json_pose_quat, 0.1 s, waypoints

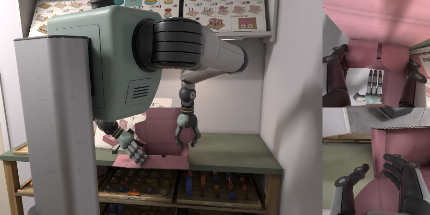R 528 38 92, 3 2 -100, -58 81 0, 32, tips 0 -25 145, 23 24 147, 0 24 147, -23 24 146. L 408 196 42, 43 -64 -64, 82 57 -1, 126, tips 0 79 142, 23 -68 147, 0 -72 147, -23 -71 146. Base. Camera -431 -592 508, 76 62 -21, 63 -78 -2
{"right": {"position": [0.528, 0.038, 0.092], "rotation": [0.016, -0.306, 0.952, 0.005], "gripper": 0.032, "thumb": [0.000, -0.025, 0.145], "index": [0.023, 0.024, 0.147], "middle": [0.000, 0.024, 0.147], "ring": [-0.023, 0.024, 0.146]}, "left": {"position": [0.408, 0.196, 0.042], "rotation": [0.375, 0.418, 0.803, -0.201], "gripper": 0.126, "thumb": [0.000, 0.079, 0.142], "index": [0.023, -0.068, 0.147], "middle": [0.000, -0.072, 0.147], "ring": [-0.023, -0.071, 0.146]}, "base": [0.000, 0.000, 0.000]}

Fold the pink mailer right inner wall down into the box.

{"right": {"position": [0.527, 0.037, 0.090], "rotation": [0.131, -0.297, 0.945, 0.038], "thumb": [0.000, -0.026, 0.145], "ring": [-0.023, 0.024, 0.147]}, "left": {"position": [0.410, 0.197, 0.041], "rotation": [0.375, 0.419, 0.803, -0.198], "gripper": 0.118, "thumb": [0.000, 0.060, 0.149], "index": [0.023, -0.049, 0.151], "middle": [0.000, -0.060, 0.150], "ring": [-0.023, -0.062, 0.149]}}
